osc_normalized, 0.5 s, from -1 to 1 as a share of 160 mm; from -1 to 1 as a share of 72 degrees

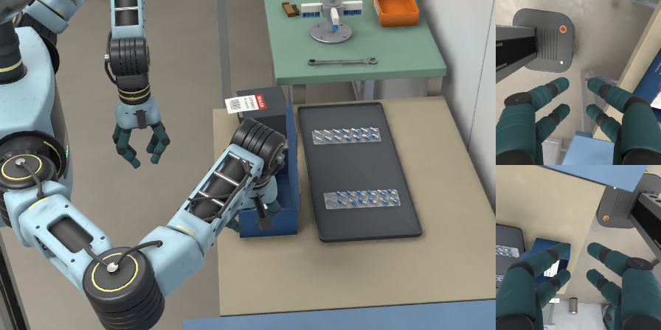R 415 -210 1005, -4 34 -94, -100 -9 0, 19, tips 19 -18 131, 19 18 131, -19 18 131, -19 -18 131. L 261 53 969, -1 -4 -100, 99 11 -1, 20, tips 19 18 131, 19 -18 131, -19 -18 131, -19 18 131. Base. Camera 227 -1233 1961, 15 76 -63, 98 -21 -3

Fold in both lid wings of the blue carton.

[0.559, 0.259, -0.131, 0.178, -0.007, -0.181, 0.65, 0.000, 0.000, 0.000, 0.000, 0.000, 0.000, 0.000, 0.000, 0.000, 0.000, 0.000, 0.000, 0.697, 0.352, 0.069, -0.163, 0.007, -0.074, 0.65, 0.000, 0.000, 0.000, 0.000, 0.000, 0.000, 0.000, 0.000, 0.000, 0.000, 0.000, 0.000, 0.000, 0.000, 0.000]
